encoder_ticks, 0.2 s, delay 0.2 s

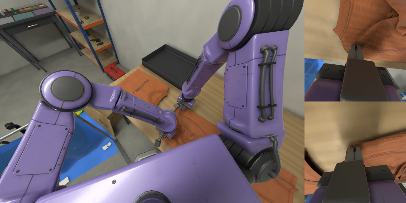R joints 140 4 -11 128 11 -15 43, 362 -318 818, -4 -3 -100, -85 -53 4, 6. L joints 111 -19 61 104 -58 -57 68, 237 -137 817, -5 -3 -100, -85 -53 6, 6. Torso joints 730. Base. Head -18 58. Camera 116 -20 1432, 50 -16 -85, -31 -95 0
3637,2098,1926,3504,2178,1872,2540,6,3313,1830,2740,3228,1393,1402,2820,6,730,0,0,2048,1844,2709

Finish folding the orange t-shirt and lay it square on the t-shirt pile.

3737,2141,1904,3538,2167,1846,2515,0,3329,1842,2809,3228,1418,1261,2894,0,731,0,0,2048,1845,2710
